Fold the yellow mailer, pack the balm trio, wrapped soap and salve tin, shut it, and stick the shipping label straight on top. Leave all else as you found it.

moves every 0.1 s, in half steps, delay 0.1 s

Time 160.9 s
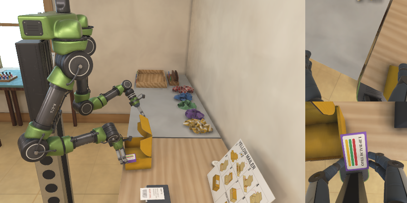C523 R466702519531595503513499401050t500467645i512534647m488534647e383637447 L486687634542588524534509406126t500603627i512400630m488397628e395651579

R487498641504500500500
R497500643508498502500
R510502640511496501500
R522502638514496503500
R534514626514496503500
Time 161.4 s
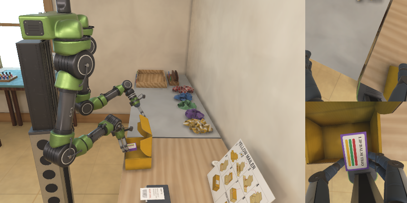C523 R466702548531595507514503401050t500467645i512534647m488534647e408646449 L486687634542588524534509406126t500603627i512400630m488397628e395651579

R547532610513496502500
R556560581
R562588550
R557600525
R547598509
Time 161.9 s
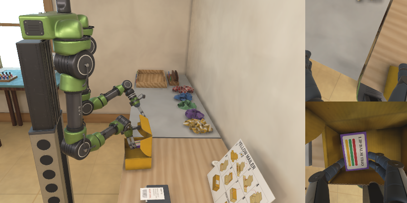C523 R476713567529595513516509402050t500467645i512534647m488534647e418651468 L486687634542588523534509406126t500603627i512400630m488397628e395651579

R530572501
R514540498
hold
hold
hold
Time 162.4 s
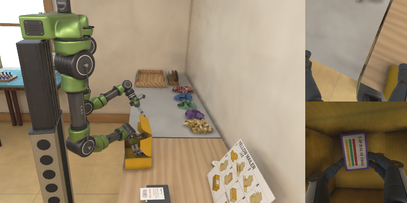C523 R482725568529595514516509402050t500467645i512534647m488534647e422651474 L486687634542588523534509406126t500603627i512400630m488397628e395651579

Rt500510498i500491498m500490498
Rt500503500i500497500m500497500
Rt500499500i500501500m500501500
Rt500498500i500503500m500503500
Rt500497500i500504500m500504500
Rt500496500i500505500m500505500
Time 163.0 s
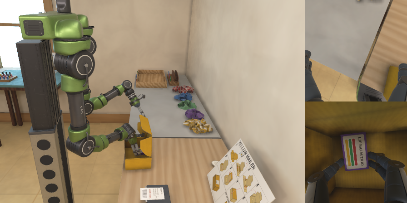C523 R482725568529595514516509402055t500464645i512536647m488536647e422651474 L486687634542588523534509406126t500603627i512400630m488397628e395651579

Rt500487500i500512500m500514500
Ri500511500m500517500
Rm500518500
Rt500496500m500514499
Rm500511499
